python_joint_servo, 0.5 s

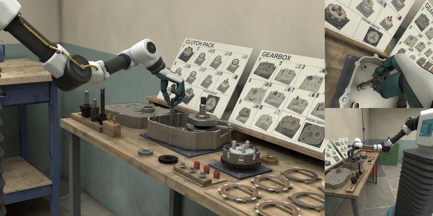R joints 29 32 67 0 -69 45, 530 -578 133, 2 -5 -100, 58 -81 5, 5, tips 15 36 124, 24 56 125, 6 54 125, -10 43 55, -22 42 51. Torso joints 453. Base. Camera -1169 -1126 534, 92 32 -23, 33 -94 3
arm.servo_j([0.512, 0.559, 1.161, -0.003, -1.212, 0.786])
arm.gripper.move(0.005)
arm.move_thumb(0.015, 0.036, 0.124)
arm.move_index(0.024, 0.056, 0.125)
arm.move_middle(0.006, 0.054, 0.125)
arm.move_ring(-0.010, 0.043, 0.055)
arm.move_little(-0.022, 0.042, 0.051)
torso.move(0.453)
base.move(0.000, 0.000, 0.000)

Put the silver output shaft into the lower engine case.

arm.servo_j([0.507, 0.553, 1.148, -0.009, -1.195, 0.791])
arm.gripper.move(0.000)
arm.move_thumb(0.016, 0.045, 0.121)
arm.move_index(0.022, 0.050, 0.122)
arm.move_middle(0.006, 0.050, 0.123)
arm.move_ring(-0.011, 0.044, 0.055)
arm.move_little(-0.021, 0.041, 0.051)
